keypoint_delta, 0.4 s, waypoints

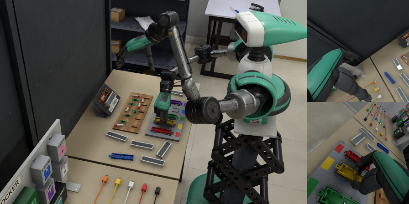R 114 1067 1370, -1 100 -3, -21 -3 -98, 22, tips 15 27 124, 24 64 126, 7 64 126, -10 42 56, -22 42 51. L -27 615 1101, 0 100 0, 97 0 -24, 96, tips 15 12 123, 21 -106 124, 4 -106 125, -13 -107 122, -28 -104 102. Base. Camera 1946, 3 57 82, 100 -6 0

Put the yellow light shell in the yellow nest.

R501509499497499487503500514t502511498i499495499m500494498r500500500l501499500 L500500500500499500500500500 B500501500
